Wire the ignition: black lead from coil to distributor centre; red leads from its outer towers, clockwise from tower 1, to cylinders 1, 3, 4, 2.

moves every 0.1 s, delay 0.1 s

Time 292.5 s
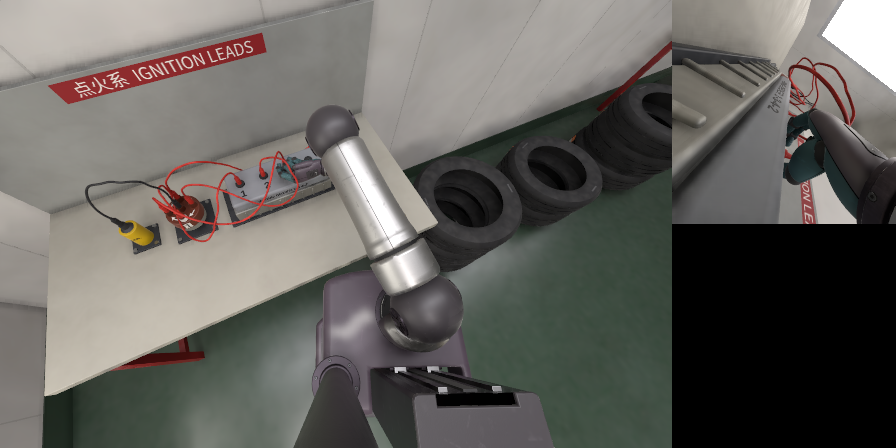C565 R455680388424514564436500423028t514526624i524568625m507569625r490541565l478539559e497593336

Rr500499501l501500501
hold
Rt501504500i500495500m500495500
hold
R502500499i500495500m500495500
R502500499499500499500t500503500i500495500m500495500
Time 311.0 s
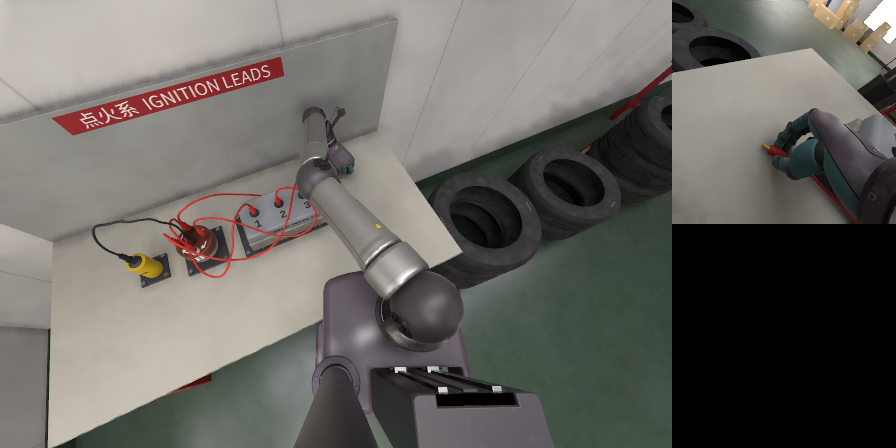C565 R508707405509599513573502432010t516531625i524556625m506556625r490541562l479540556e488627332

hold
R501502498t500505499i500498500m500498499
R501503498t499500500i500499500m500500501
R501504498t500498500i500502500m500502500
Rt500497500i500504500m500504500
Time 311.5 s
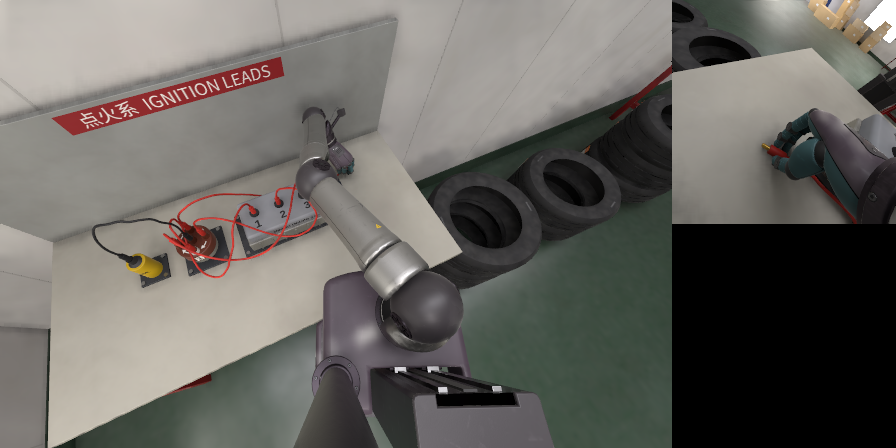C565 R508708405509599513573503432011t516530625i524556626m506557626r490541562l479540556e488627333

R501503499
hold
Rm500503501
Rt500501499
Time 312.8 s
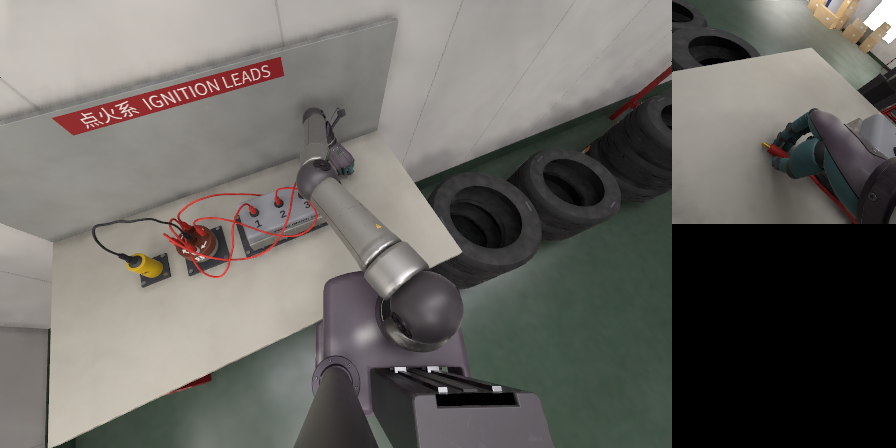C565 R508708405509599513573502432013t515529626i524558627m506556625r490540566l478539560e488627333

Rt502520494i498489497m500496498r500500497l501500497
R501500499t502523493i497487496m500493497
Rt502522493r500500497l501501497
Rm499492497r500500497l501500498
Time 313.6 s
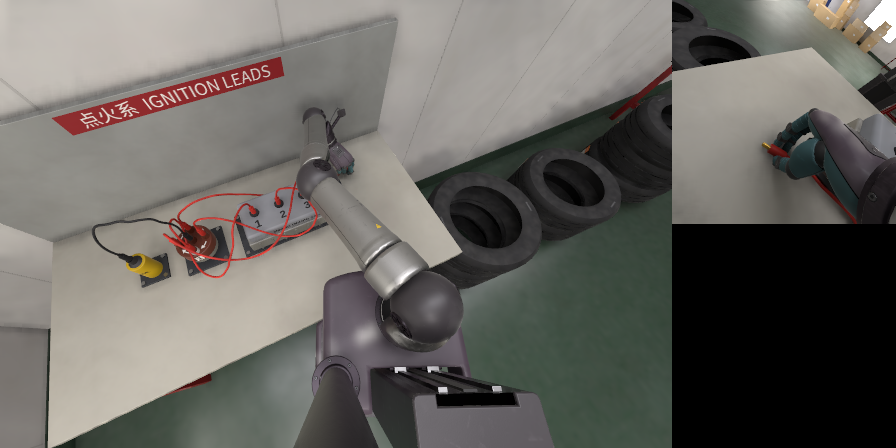C565 R508708405509599513573502432010t514531625i525557627m506557625r490540560l479540554e488626332

R501466498
R501467498
R501477498r500501498l500501498
hold
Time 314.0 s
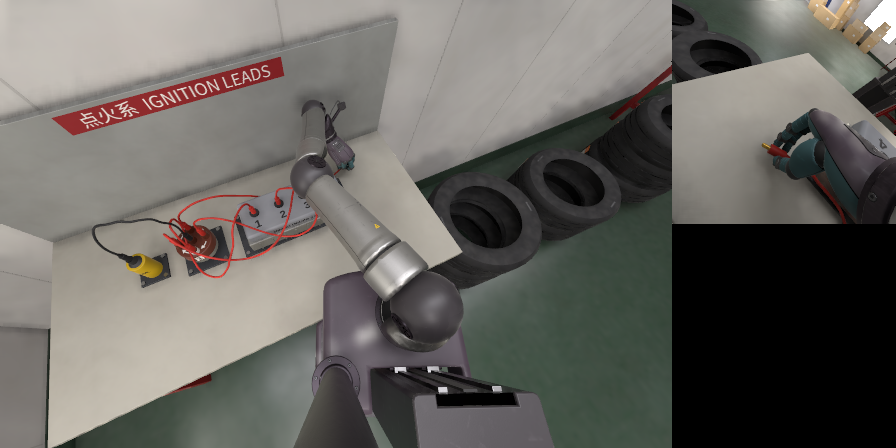C565 R508699405509599513573503432010t514531625i525557627m506557625r490541558l479541552e485621331

R501494499
Rt504521493r499502499
hold
hold
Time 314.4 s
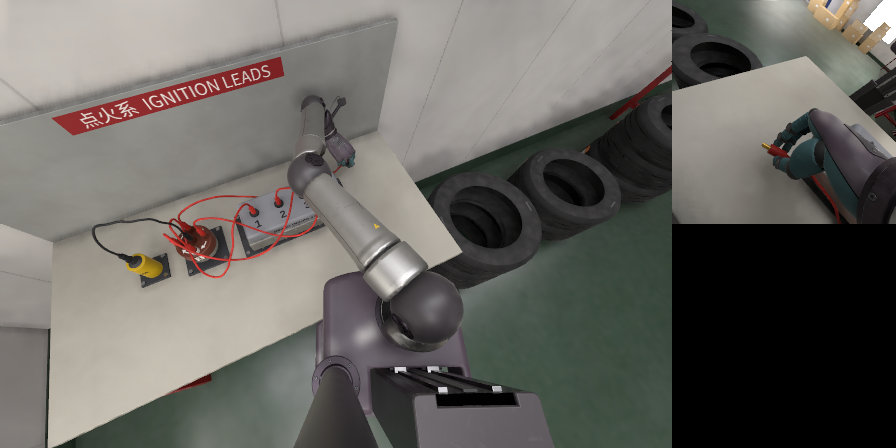C565 R508696405509599513573502432010t514531625i525557627m506557625r490543556l478542551e485620331

R501496498500502501500
R500492498501503503500
R499483497502506505500
R497476496503509508500
R495467495504513511500
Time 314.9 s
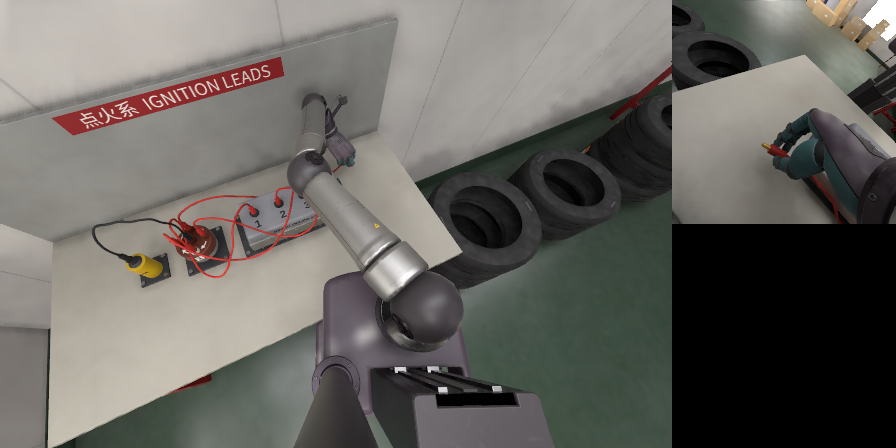C565 R508694405507599514571505429010t514531625i525557627m506557625r490543556l478542551e484616330

R494461493504516514500
R494459491504518516500
R493460488503519517500
R492466485501520518500
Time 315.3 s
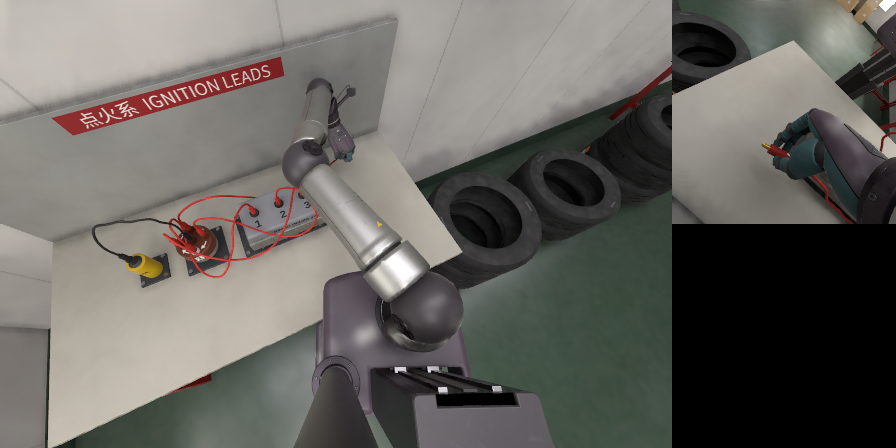C565 R506683403496598518557517419010t514531625i525557627m506557625r490543556l478542551e484604329

R491471483500520519500
R491475481499520519500
R491478480499520519500
R491479479498520520500
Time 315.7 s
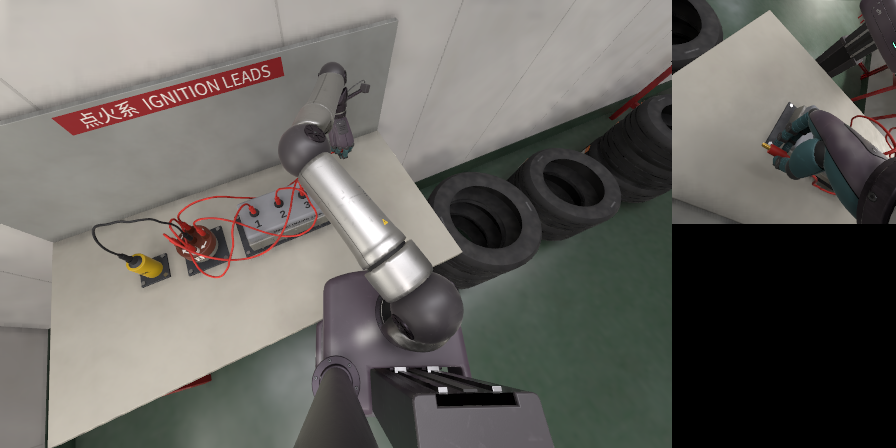C565 R502674399481596521535526410010t514531625i525557627m506557625r490543556l478542551e485593328

R491481479498519520500
R492483479498519521500
R493486479499518521500
R495489479499517522500
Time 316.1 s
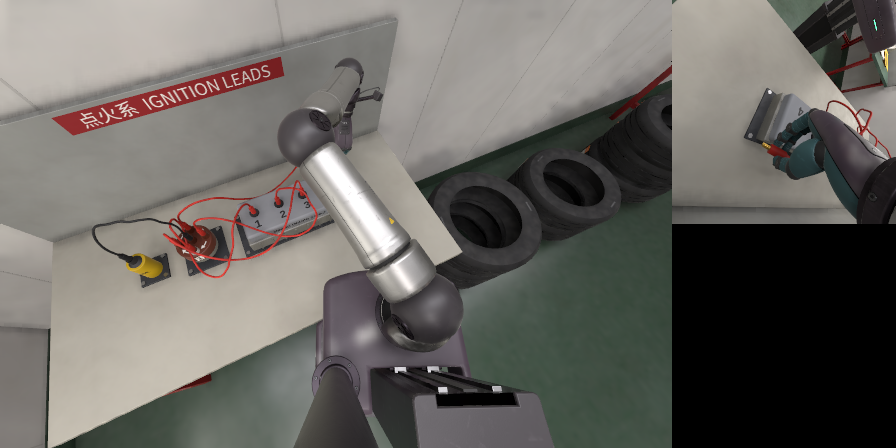C565 R498669393466591525510530405010t514531625i525557627m506557625r490543556l478542551e487584326

R496492479499515523500
R497494480500514524500
R497497480500513524500
R497498480501513524500t505521493m500491495
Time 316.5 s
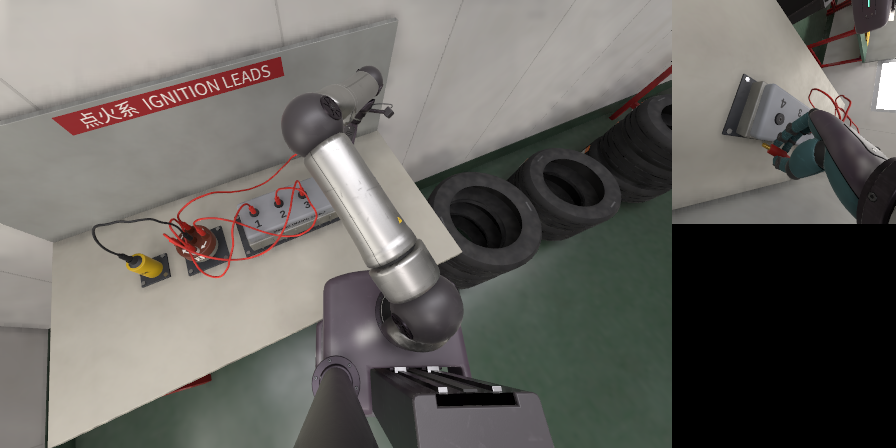C565 R496666387450581531487528405010t514531625i525557627m506557625r490543556l478542551e492576325

R497499480500513524500
R497499480501513525500
R497499480501513525500
R497500480502513525500
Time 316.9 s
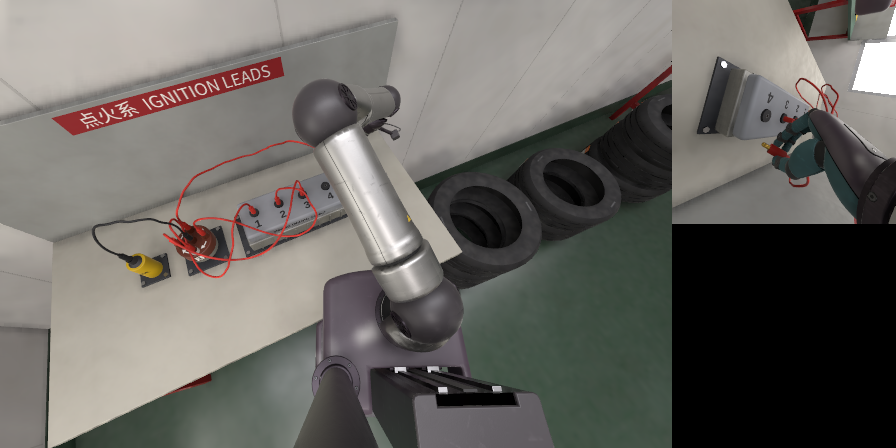C565 R494666382436567539468523408010t515531625i525557627m507556625r490543556l478542551e497572326

R497501480502513524500
R497504480503513524500
R497505480504513524500
R498507480505513524500
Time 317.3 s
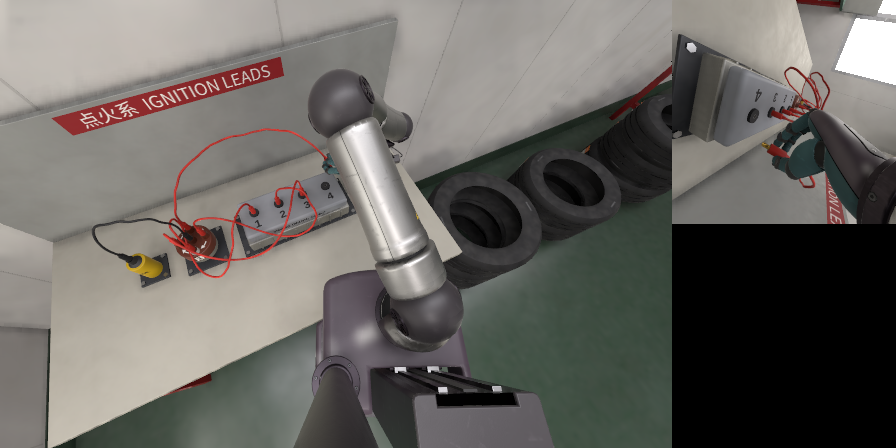C565 R493666377428548550451515414010t515531625i525557627m507556625r490543556l478542551e503571329

R498508481506513523500e532507518
R498510482507512521500e539508519
R498511484506511519500e542509520
R498511486505508515500e536511517
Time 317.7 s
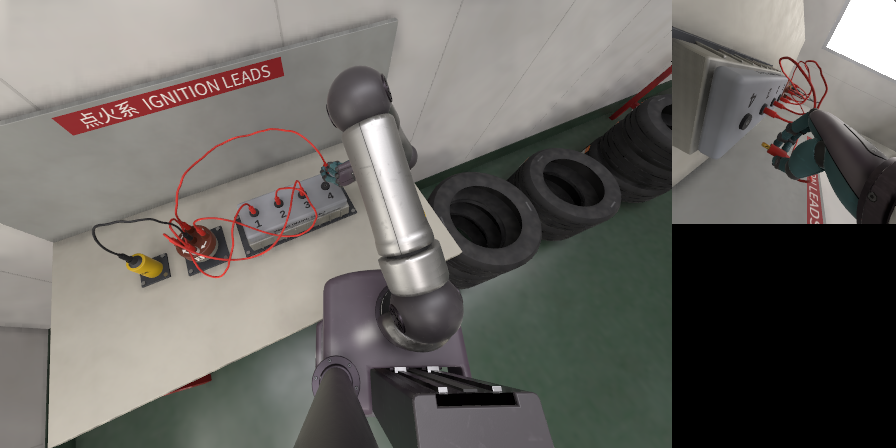C565 R492668372426527562437506423010t515531625i525557627m507556625r490543556l478542551e513573334

R497510489504506512500e529513515
R497509492e522509510
R498507495e517507507
R499504497501501502500
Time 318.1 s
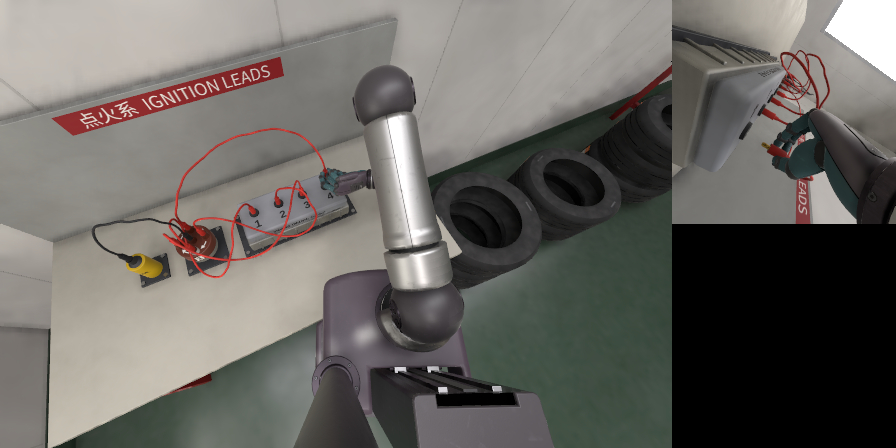C565 R490670369428516568432501427010t515531625i525557627m507556625r490543556l478542551e521576338

hold
hold
R501500499
hold
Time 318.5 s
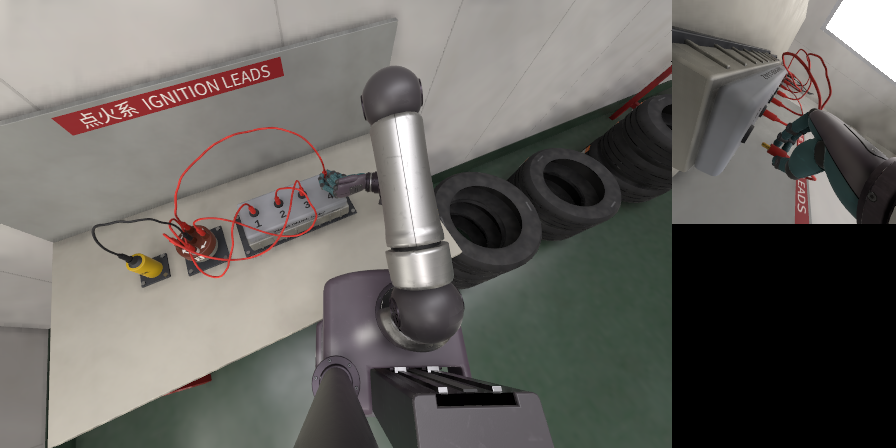C565 R490671369428515568431501427010t515531625i525557627m507556625r490543556l478542551e522577339

hold
hold
hold
hold
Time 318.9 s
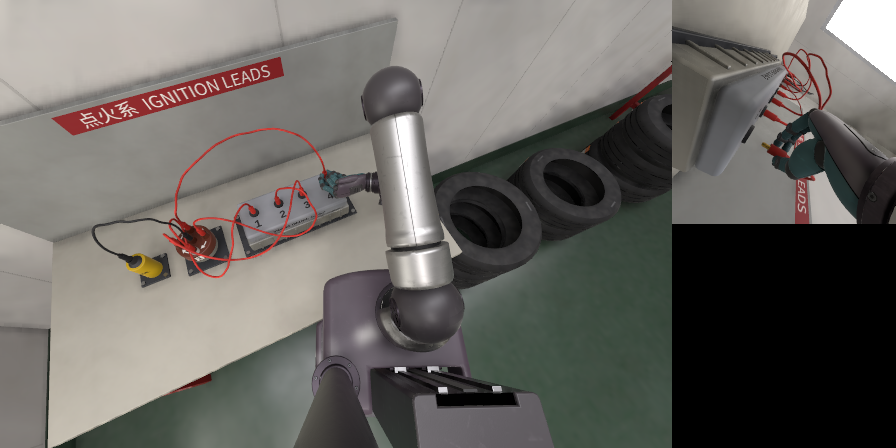C565 R490671369428515568431501427010t515531625i525557627m507556625r490543556l478542551e522577339

hold
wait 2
R501501499
R501503498
R501506498501500501500
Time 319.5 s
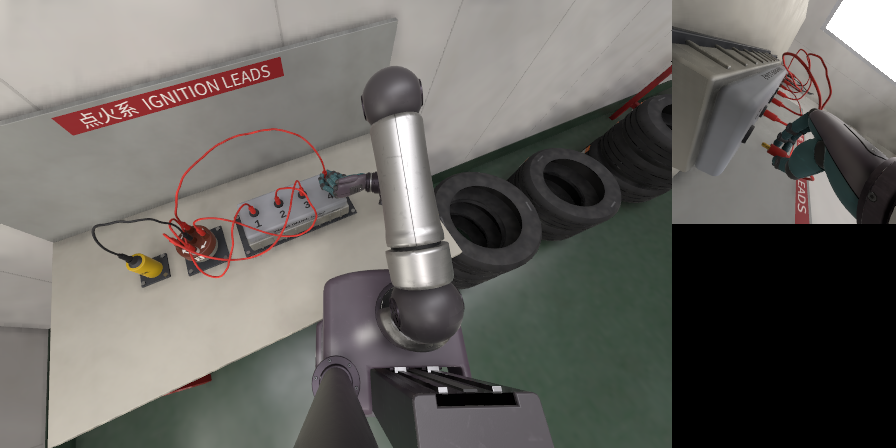C565 R490672369428515568431501427010t515531625i525557627m507556625r490543556l478542551e522577339

R501508498
R501510498
R501511497501500501500
R501511497501499501500
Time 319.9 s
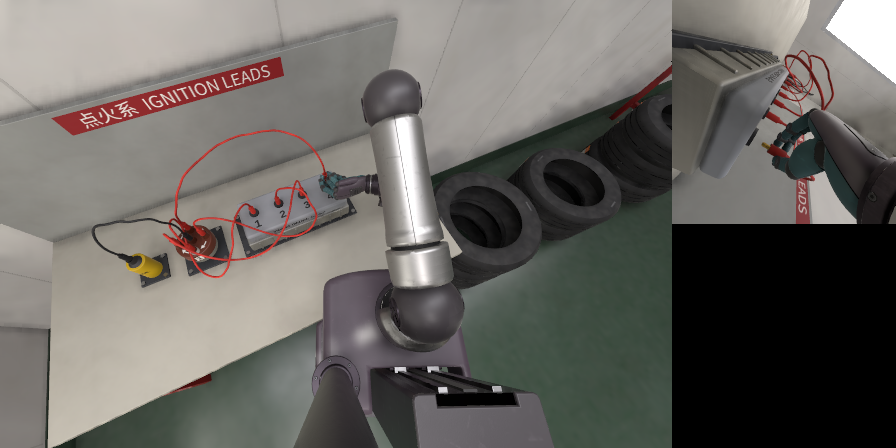C565 R490674368428514568431501427010t515531625i525557627m507556625r490543556l478542551e522580340

R501510497
R501509498501500501500
R501508498
R501507499
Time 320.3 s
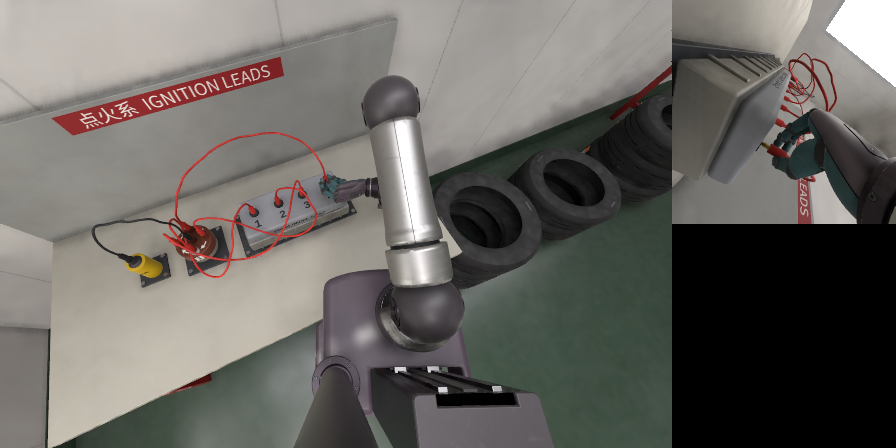C565 R490677368428512568432501427010t515531625i525557627m507556625r490543556l478542551e523584342

R501505499
R501504499
hold
hold
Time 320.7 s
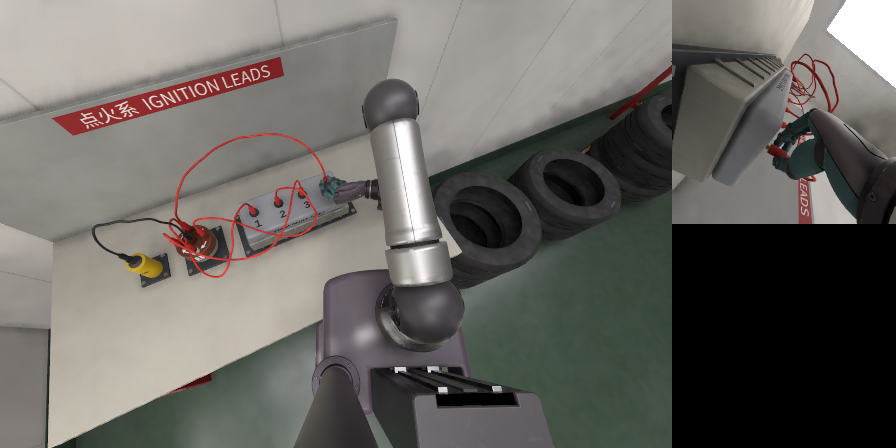C565 R490679368428512568431501427010t514531625i525557627m507556625r490543556l478542551e523585342

hold
R501504500497500501500t507528490i497486495m498489495r500500501
R502506501493500503500t509544477i494477489m498481489l501500501
R502509501491500505500t512557459i491468482m498473482e515512506
R503510501489500507500t513557458e524515508
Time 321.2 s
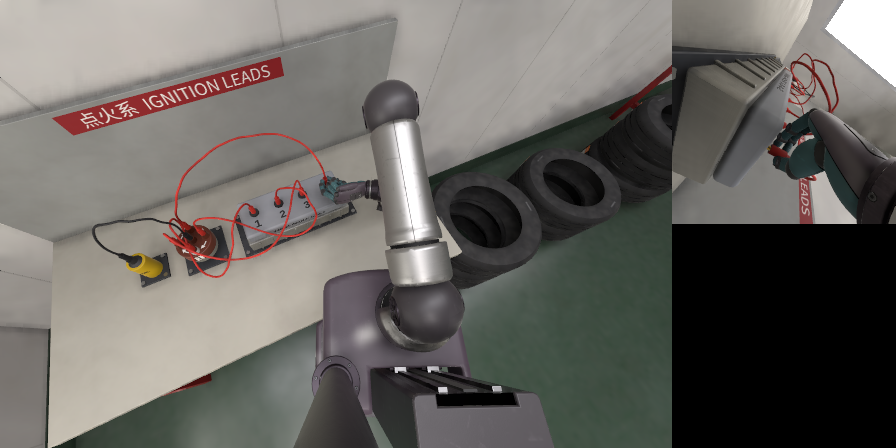C565 R490679368427513568432497427009t514532625i525556627m505556625r490543556l478542551e524587343

R503510500489500508500m499472481e527516508
R503512500489500509500r500500499l500500499e529518508
R503513500490500508500t513556459i491467481e528520507
R502514500490500507500e526520506
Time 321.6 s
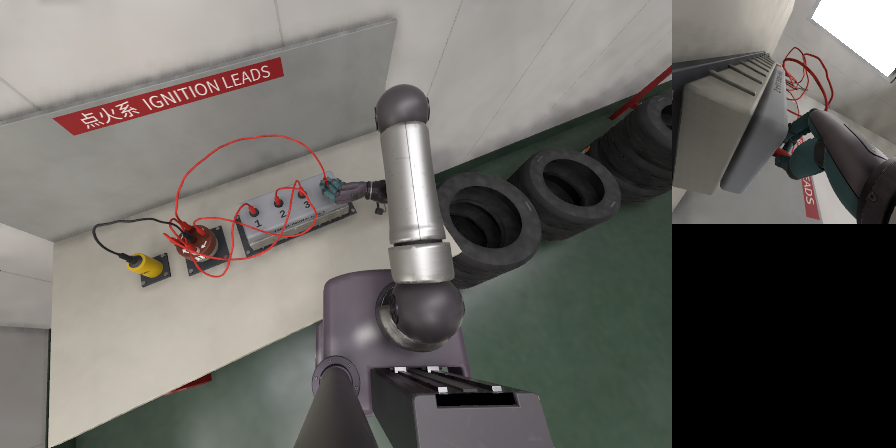C565 R491681369426513566433483428007t510534624i525555626m506558625r490543556l478542551e532591346

R502512500493501505500
R502511499
R502511499
hold
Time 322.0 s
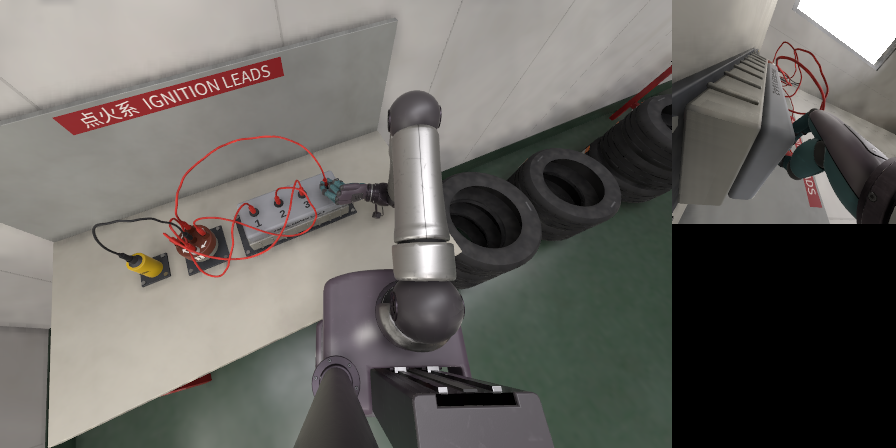C565 R490682369425512565434474429007t507535623i524554626m505559626r490543556l478542551e537594347

hold
R502510500499500498500
hold
hold
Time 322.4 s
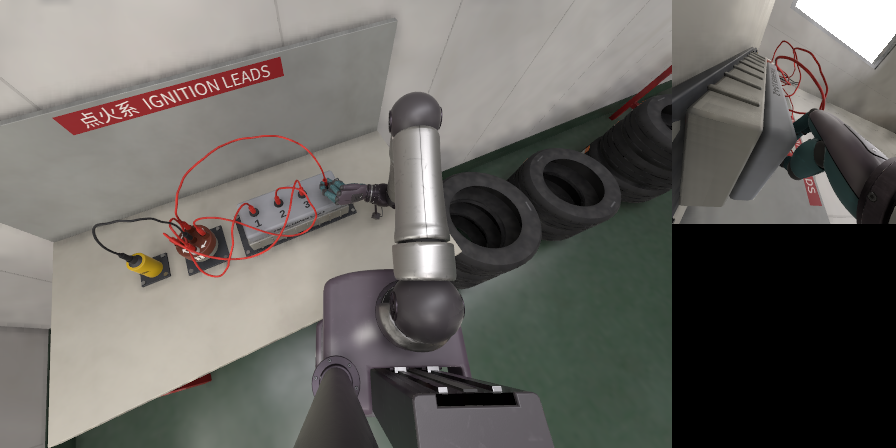C565 R490682369425511565435473429006t506535623i523554626m505559626r490543556l478542551e537594347

hold
R502505500505501492500
R501501501512501487500
R501498500517501483500
R500495499518500484500
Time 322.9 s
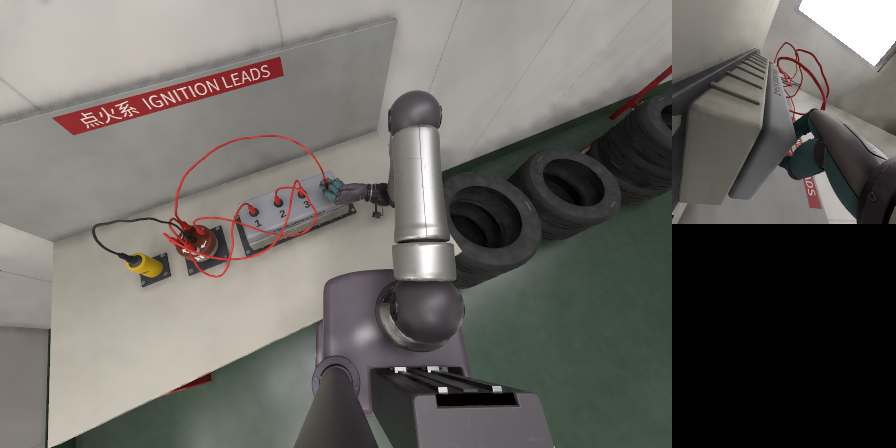C565 R490682368426512566433481428007t508535623i524555626m505559626r490543556l478542551e535590346

R500495499514500488500
R500495499t514555459i491467480m498472481
R500495500
Rt511556459m498473482
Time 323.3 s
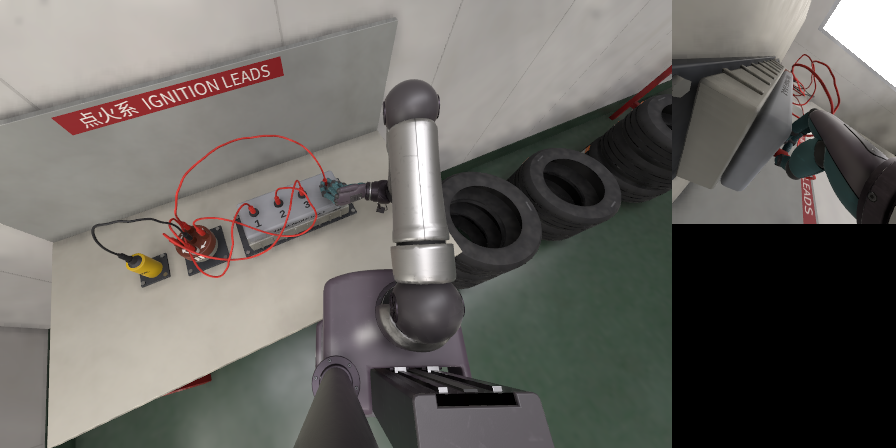C565 R491681368427512567432499427008t513533624i525556627m506557625r490543556l478542551e532585343

hold
hold
hold
R501497500501500500500t504534485i495482492m499485492
R501498499500500500500t499500500i500499500m500499500
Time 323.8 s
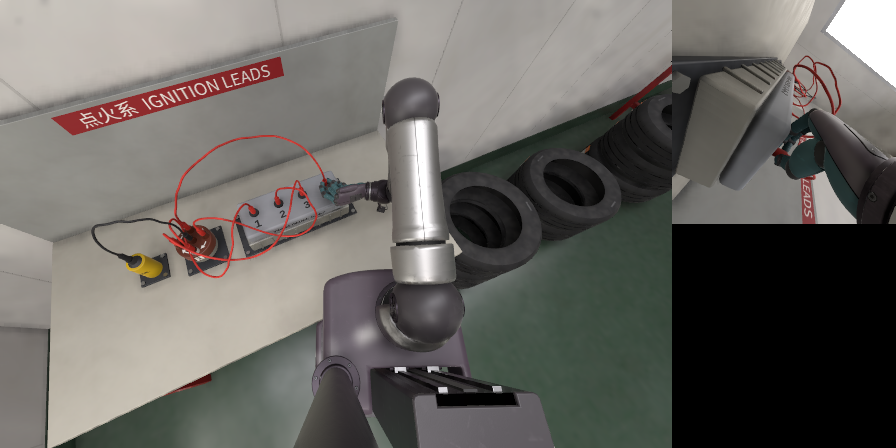C565 R490681367427512568432500427008t513534624i525556627m507557625r490543556l478542551e532585343

Rt500498500i499502500m499502500
Rt499496499i498504499m499504499
R503499498t500493499i499510499m499510499r500499502l500499501
R505498496t501491499i500515498m500512499r500497503l501498505
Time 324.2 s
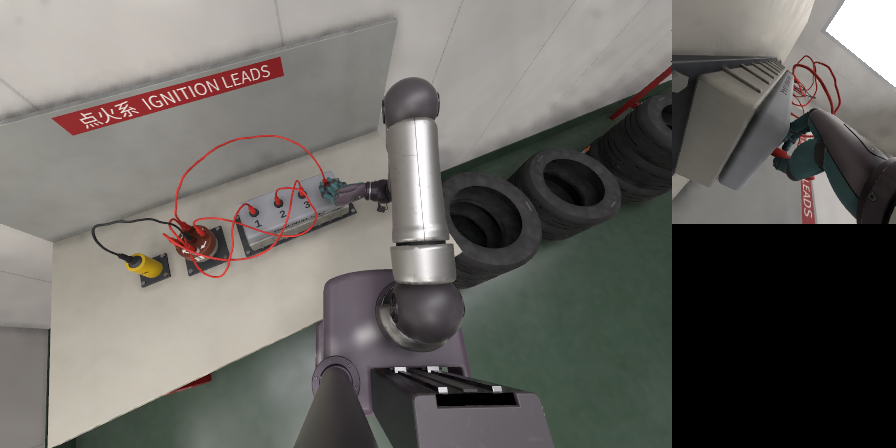C565 R490681368427513568432500427015t513530624i525559626m507561625r490543556l478542551e532585343

R508496492t501495500i499509499m499506500r500498506l500499504
R511493489500501499500t501499500i499503499r500499504l500499503
R513487487499502496500t501502500i499498500l500499504
R514482487498503494500r500500502l501499504
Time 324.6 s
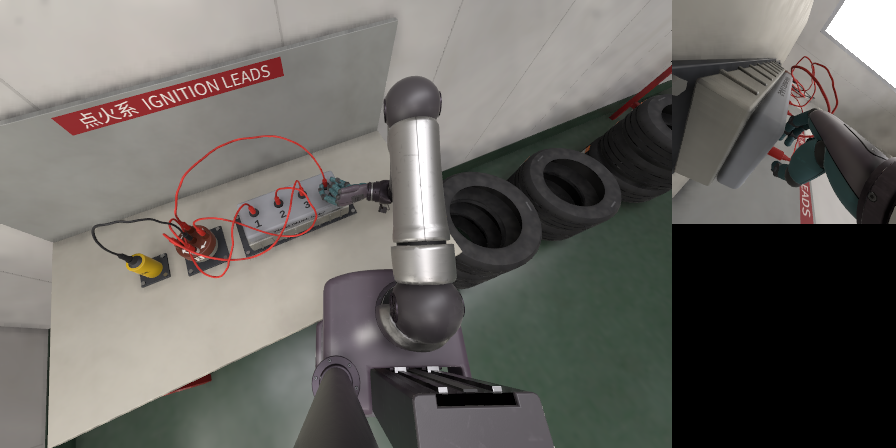C565 R493680366428513568432500427031t514524624i524570625m506569625r490540561l478540555e533583342

R512480489497503493500r500500502
R509483491497503494500r500500502
R506488494r500500502l500500501
Rr500500502
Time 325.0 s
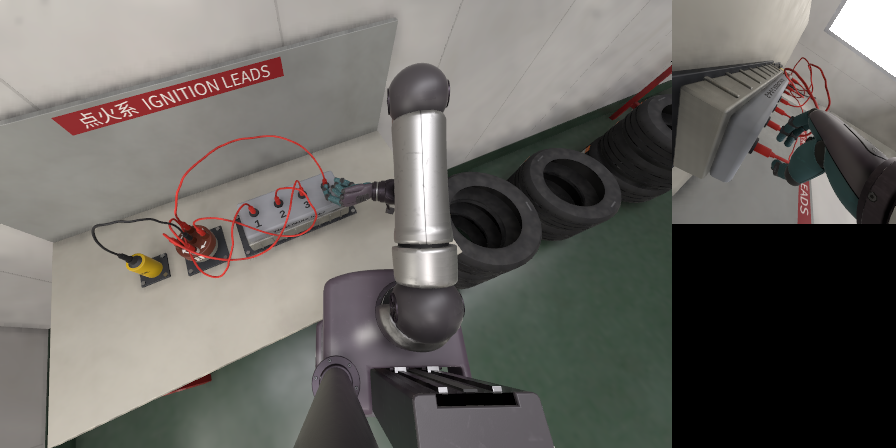C565 R496674363431520570429503429029t515525624i524568625m506568625r490540564l479539559e532574338

R502497498500500499500r500500502
hold
hold
R500496498499501499500
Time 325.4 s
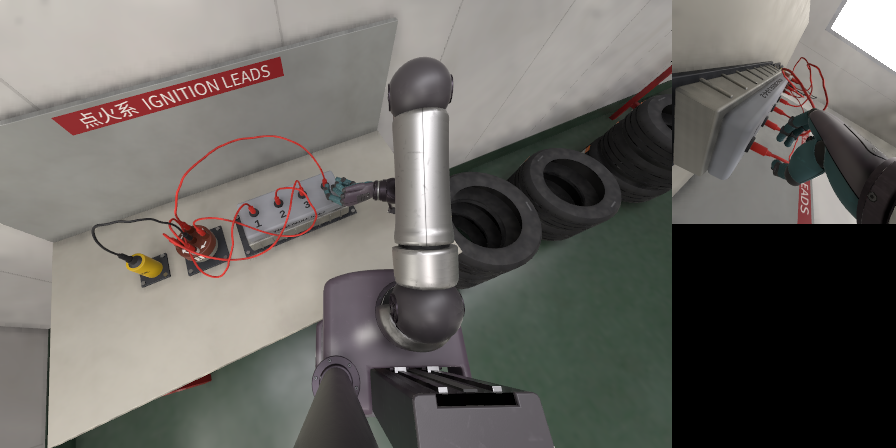C565 R497674362432521570429503430029t515525624i524568625m506568625r490540566l478539559e532573338

R500492497498502498500
R500484496496504495500
R499476494493506493500
R497467492490509490500
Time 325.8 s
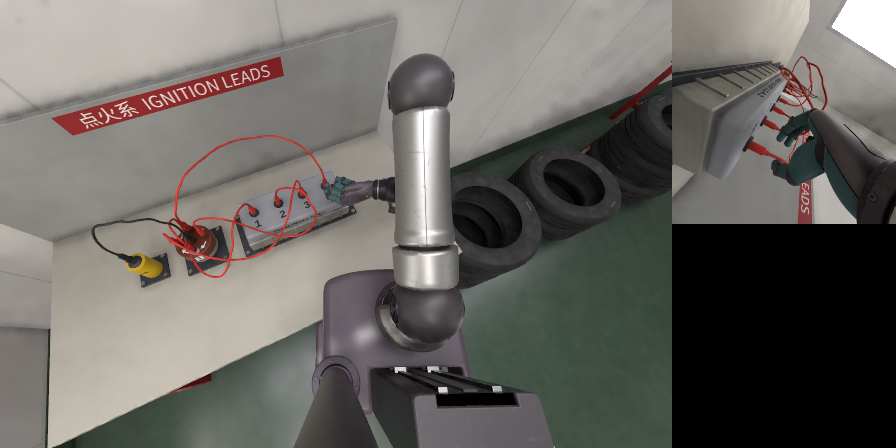C565 R497671362434524571428504431029t515525624i524568625m506568625r490540566l478539559e531567334

R494460490487512488500
R490457488485514486500
R487456488484515485500
R484457488484516485500
